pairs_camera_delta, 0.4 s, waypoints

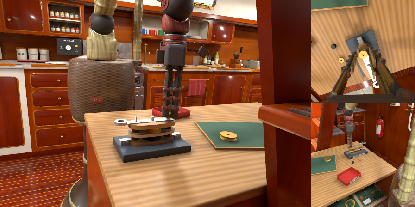R 39 14 618, -6 97 25, 6 25 -97, 34. Base. Camera 285, 6 -97 -25

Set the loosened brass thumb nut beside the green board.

position x=-1 y=+1 z=+0 rotation rx=-3.2 ry=+47.3 rz=+12.2 grip=-17 | base forward=+0 left=+0 turn_left=+0.0
